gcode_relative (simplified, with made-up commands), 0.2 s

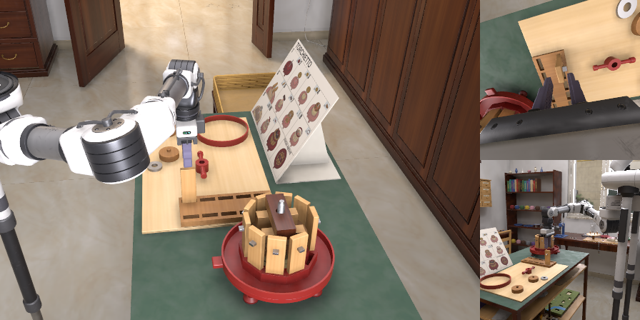R 615 142 159, 0 0 -100, -10 100 0, 28. Base. Camera 679 -900 858, 5 83 -56, 100 -5 2

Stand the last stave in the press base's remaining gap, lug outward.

G91 G1 X1.3 Y-0.4 Z-18.3 A1.0 B-0.5 C-0.4 S28.0
